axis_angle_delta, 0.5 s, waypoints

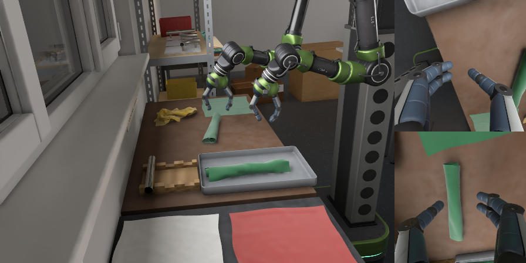R 530 19 882, 0 0 -100, -99 16 0, 61, tips 0 -40 145, 12 39 146, -12 39 146. L 378 231 898, 0 0 -100, 94 -34 0, 28, tips 0 23 145, 12 -22 147, -12 -22 147. Base. Camera 677 1422 1370, -3 -92 -39, -100 6 -7

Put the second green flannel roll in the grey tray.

right position: 3.3 5.0 -0.2; rotation: -0.03 -0.06 -1.00 4.6; gripper: 6.2; thumb: 0.0 0.0 0.0; index: 0.0 0.0 0.0; middle: 0.0 0.0 0.0
left position: 0.0 -0.1 0.0; rotation: -0.03 -0.56 -0.82 0.8; gripper: 2.8; thumb: 0.0 0.0 0.0; index: 0.0 0.1 0.0; middle: 0.0 0.0 0.0
base: 0.0 0.0 0.0
